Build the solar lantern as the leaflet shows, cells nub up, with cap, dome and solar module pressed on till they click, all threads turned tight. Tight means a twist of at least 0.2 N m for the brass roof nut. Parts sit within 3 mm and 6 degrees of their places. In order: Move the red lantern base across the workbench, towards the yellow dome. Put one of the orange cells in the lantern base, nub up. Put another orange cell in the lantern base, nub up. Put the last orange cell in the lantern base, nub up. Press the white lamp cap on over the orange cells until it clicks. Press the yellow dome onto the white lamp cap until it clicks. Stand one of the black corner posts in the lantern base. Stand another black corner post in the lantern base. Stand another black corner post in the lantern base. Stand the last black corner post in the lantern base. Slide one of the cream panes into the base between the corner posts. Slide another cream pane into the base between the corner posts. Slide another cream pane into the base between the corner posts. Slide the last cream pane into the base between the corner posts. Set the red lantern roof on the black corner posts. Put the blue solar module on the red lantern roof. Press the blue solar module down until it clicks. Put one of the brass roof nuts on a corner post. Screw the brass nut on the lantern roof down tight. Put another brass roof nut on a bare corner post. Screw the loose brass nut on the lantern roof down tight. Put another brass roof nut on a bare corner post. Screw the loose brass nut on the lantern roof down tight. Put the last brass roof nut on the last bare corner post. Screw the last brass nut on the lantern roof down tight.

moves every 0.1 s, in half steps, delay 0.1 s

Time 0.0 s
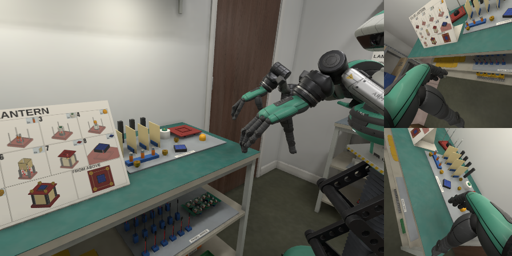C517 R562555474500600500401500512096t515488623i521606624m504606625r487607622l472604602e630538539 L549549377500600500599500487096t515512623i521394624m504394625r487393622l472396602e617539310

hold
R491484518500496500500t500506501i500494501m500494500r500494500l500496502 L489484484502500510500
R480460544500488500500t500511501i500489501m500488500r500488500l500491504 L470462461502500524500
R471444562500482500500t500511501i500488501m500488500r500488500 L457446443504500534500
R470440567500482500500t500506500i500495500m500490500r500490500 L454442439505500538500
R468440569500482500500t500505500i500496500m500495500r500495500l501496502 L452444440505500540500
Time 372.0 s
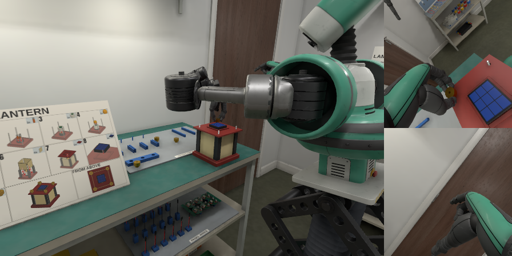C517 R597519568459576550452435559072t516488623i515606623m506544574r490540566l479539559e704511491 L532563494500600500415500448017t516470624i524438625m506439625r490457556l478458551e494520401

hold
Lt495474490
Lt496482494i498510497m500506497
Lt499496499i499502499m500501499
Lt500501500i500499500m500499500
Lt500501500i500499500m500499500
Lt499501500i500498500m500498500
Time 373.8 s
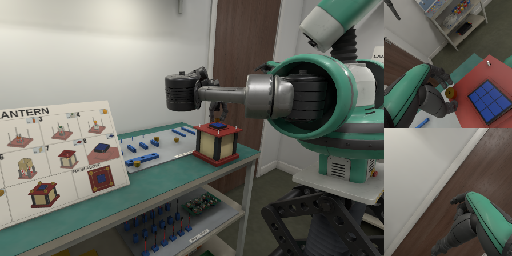C517 R597519568459576550452435559072t516488623i515606623m506544574r490540566l479539559e704511491 L532563494500600500415500448036t515478624i524428625m507428625r490459565l479461559e494520401

Lr500501501
Lr500501501l500500501
Lr500501501
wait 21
L490472503500496500500t500501500m500499500
L477448509500492500500
L455460518500482500500
L434494523500474500500
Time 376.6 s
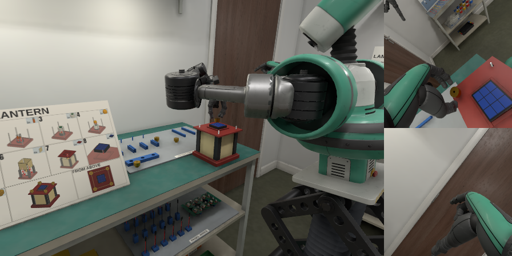C517 R597519568459576550452435559072t516488623i515606623m506544574r490540566l479539559e704511491 L529556495500600500417500444037t515479624i524428625m507427625r490460566l479461559e494517401

L425526526500470500500
L426544525500470500500e500510500
L428554524500472500500e501512502
L430556523501472502500e502516503
L432558522501472502500e503520510
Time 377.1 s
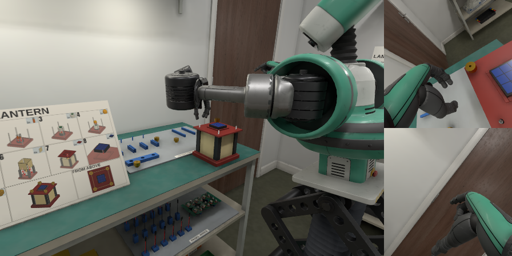C517 R597519568459576550452435559072t516488623i515606623m506544574r490540566l479539559e704511491 L512563501501600500433500426037t515479624i524428625m507427625r490460566l479461559e494519401

L432556522501472502500
L430556523500472500500
L431556525500472500500
L433556524501474502500
L436552522501474502500
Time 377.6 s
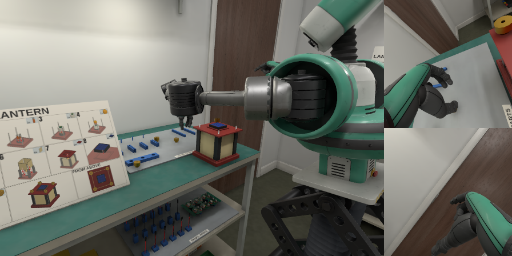C517 R597519568459576550452435559072t516488623i515606623m506544574r490540566l479539559e704511491 L492580508501600499456500410037t515479624i524428625m507427625r490460566l479461559e498527407

L459532513501484502500
L485512506
hold
hold
hold
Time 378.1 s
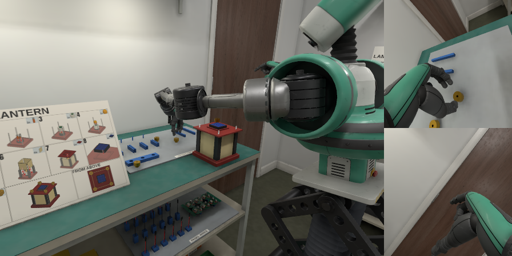C517 R597519568459576550452435559072t516488623i515606623m506544574r490540566l479539559e704511491 L485586511500600500464500407037t515479624i524428625m507427625r490460566l479461559e499528410

hold
L501514497
L501528495500498500500
L501540495
L501540497
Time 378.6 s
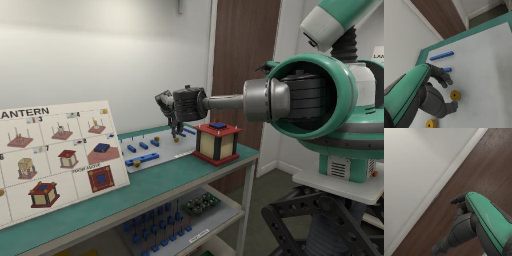C517 R597519568459576550452435559072t516488623i515606623m506544574r490540566l479539559e704511491 L485590510500600500465500406037t515479624i524428625m507427625r490460566l479461559e499530410

L500526500
hold
L500500500
Lt500497500i499503500m500502500
Lt500495500i499505500m500505500
Li500505500
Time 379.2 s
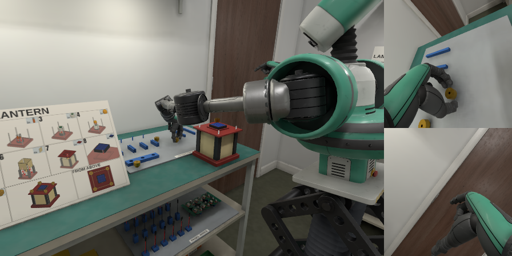C517 R597519568459576550452435559072t516488623i515606623m506544574r490540566l479539559e704511491 L485594510500600500465500406032t515477624i524430625m507429625r490460566l479461559e500533410

Lt500496500i500505500m500505500
Lt500496500i500505500m500505500
Lt500496500i500505500m500505500
Lt500496500i500506500m500505500
Lt500501500i500501500m500505500
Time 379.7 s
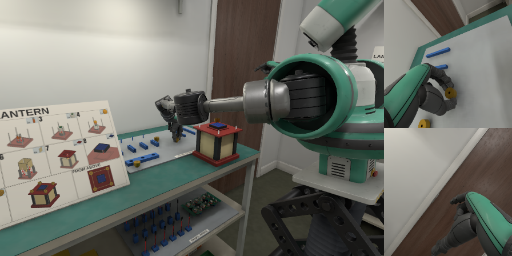C517 R597519568459576550452435559072t516488623i515606623m506544574r490540566l479539559e704511491 L485594510500600500465500406021t515472624i524436626m507436625r490460566l479461559e500533410

Lt500496499i499503499m499502499
Lt501487497i499505498m499504498r500499498l500499498
Lt502479494i499509497m499506497r500500497l501500497
Lt502479494i499509497m500507497r500500497l501500497
Lt501480493i498511496m500509496r500500497l501500497
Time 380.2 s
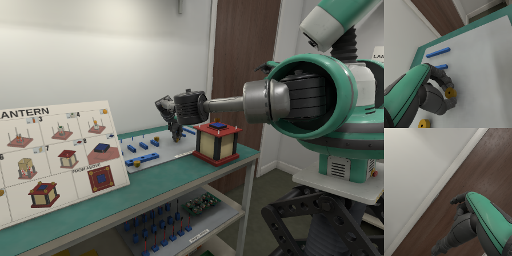C517 R597519568459576550452435559072t516488623i515606623m506544574r490540566l479539559e704511491 L485594510500600500465500406018t516470624i524438625m506437625r490460563l479461557e500533410

Lr500500497
Lr500500497l500500498
Li498511497r500500497l500500498
hold
Lr500499497l500499498
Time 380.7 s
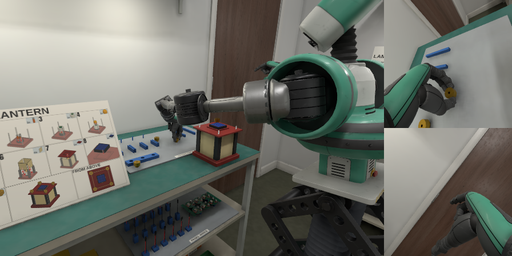C517 R597519568459576550452435559072t516488623i515606623m506544574r490540566l479539559e704511491 L485594510500600500465500406018t515470624i524438626m506437625r491460559l479461553e500533410

hold
hold
Lr499499499l500499499
hold
L502484496499494503500e487482487
L508462490499484503500r500498499l500499499e476468468
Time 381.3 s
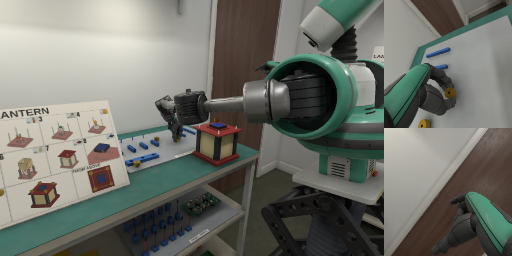C517 R597519568459576550452435559072t516488623i515606623m506544574r490540566l479539559e704511491 L485594510500600500465500406018t515470624i524438626m506437625r490458557l478459551e500533410

L513452483500474500500e470462453
L517456478501468497500
L520466474499466498500
L520466474500464500500
L520468474500464500500
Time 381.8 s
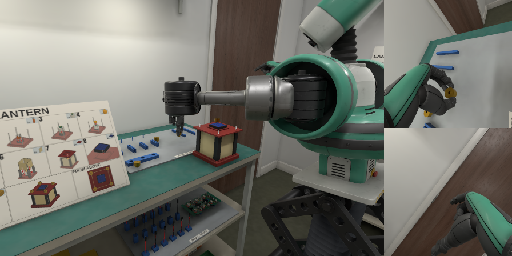C517 R597519568459576550452435559072t516488623i515606623m506544574r490540566l479539559e704511491 L489583504499600500494500400018t515470624i524438626m506437625r490457556l478458551e493522397

L521468476499462498500
L521468476499462498500
L521468476499464498500
L518468475499464498500e496472481
L519468477499464498500e498472485
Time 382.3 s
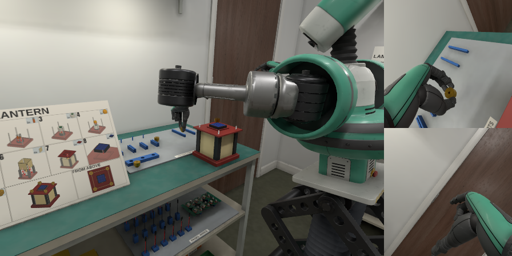C517 R597519568459576550452435559072t516488623i515606623m506544574r490540566l479539559e704512491 L494575498500600500527500404018t515470624i524438626m506437625r490457556l478458551e491514390

L519468477500462500500
L521468476500462500500
L520468474500462500500
L518468475499464498500
L518468475497464499500
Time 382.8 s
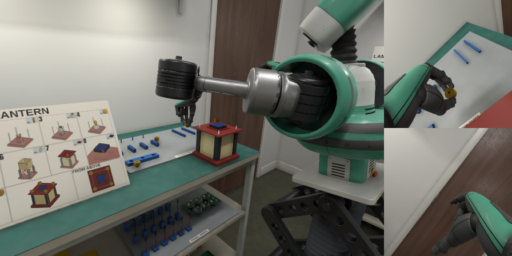C517 R597519568459576550452435559072t516488623i515606623m506544574r490540566l479539559e704511491 L498567492500600501555501417018t515470624i524438626m506437625r490457556l478458551e490510387

L520466474497464499500
L522468475497464499500
L522468475498464501500e506476515
L521472476498464501500e506476515
L519476477499464498500e507480516
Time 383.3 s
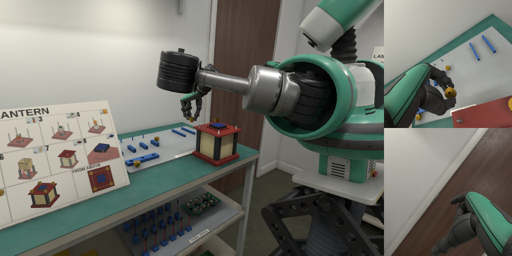C517 R597519568459576550452435559072t516488623i515606623m506544574r490540566l479539559e704512491 L504558485499600501581501442018t515470624i524438626m506437625r490457556l478458551e492505389

L517482478499462498500
L519484477497462499500
L521490476497464499500
L519494477497464499500
L519502477497464499500
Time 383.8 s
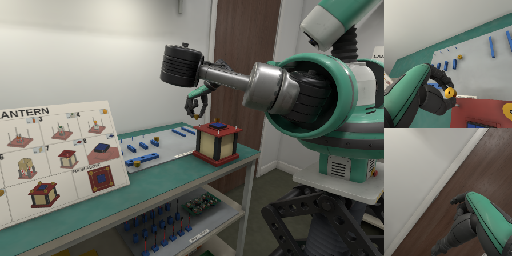C517 R597519568459576550452435559072t516488623i515606623m506544574r490540566l479539559e704511491 L508555478499600500596501472018t515470624i524438626m506437625r490457556l478458551e493502394

L518506475497464499500
L515506482500474500500
L507504491500488500500
hold
hold
